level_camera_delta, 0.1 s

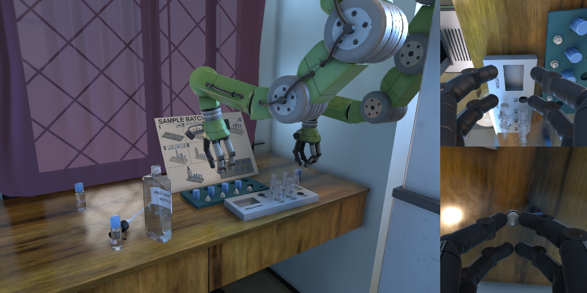R 357 367 1167, 0 100 1, -64 -1 76, 10, tips 18 -14 146, 18 13 146, -18 8 145, -18 -8 145. L 7 286 875, 19 98 9, -43 0 90, 34, tips 18 25 147, 18 -25 147, -18 -25 146, -18 25 146. Base. Camera 1206, 0 25 97, 100 -1 0

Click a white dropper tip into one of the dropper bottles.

R456482461499477500490t500503499i500497499m500503501r500497501 L500500500500500500499t500500500i500500500m500500500r500499500 B500500500
